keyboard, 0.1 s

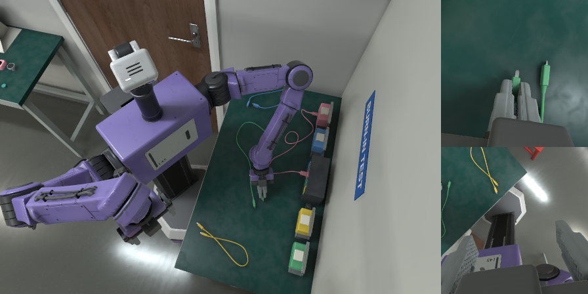R -195 752 160, 0 100 0, -76 0 -65, 94. L 119 1346 411, 7 85 -52, -100 5 -6, 8. Base. Camera 1381, -4 90 43, 100 5 0

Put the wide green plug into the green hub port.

L> d21 r9 w3 i3 q4 l7 x8
